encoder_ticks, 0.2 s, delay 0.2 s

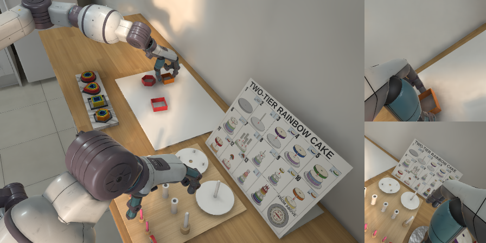R joints 131 101 -60 115 -86 86 -165, 518 -584 1126, 0 0 -100, 100 0 0, 119, tips 21 -14 152, 30 130 154, 6 130 155. L joints 132 32 -97 86 64 -63 57, 930 72 895, 3 0 -100, -100 9 -3, 30, tips 21 -23 153, 22 -92 155, 8 -54 93. Torso joints 288. Base. Camera 339 -887 1711, 42 58 -70, 84 -54 6
3541,3192,1360,3352,1073,3029,176,119,21,-14,152,30,130,154,6,130,155,3547,2415,948,3026,2775,1333,2693,30,21,-23,153,22,-92,155,8,-54,93,288,0,0,2048

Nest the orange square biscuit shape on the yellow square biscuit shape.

3541,3192,1360,3353,1073,3029,175,119,21,-14,152,30,130,154,6,130,155,3555,2415,956,3026,2785,1322,2685,13,22,-34,152,23,-82,154,8,-54,86,288,0,0,2048
